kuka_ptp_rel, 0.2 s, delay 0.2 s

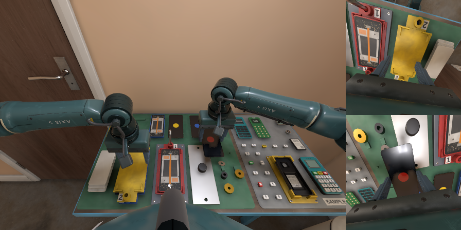R joints 72 37 -81 99 -104 91 -119, 462 -144 59, 0 0 -100, 0 100 0, 68. L joints 80 40 -91 121 -101 87 -99, 363 120 75, 1 -1 -100, 0 100 -1, 65. Torso joints 372. Base. Head 0 43. Camera 112 0 502, 73 0 -68, 0 -100 0

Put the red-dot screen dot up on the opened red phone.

R: PTP_REL {A1 -0.94, A2 -3.49, A3 -1.09, A4 5.48, A5 -1.38, A6 1.44, A7 8.79}
R: GRIP(63.0)
L: PTP_REL {A1 -0.90, A2 7.95, A3 -0.10, A4 0.44, A5 -0.33, A6 -1.81, A7 -7.31}
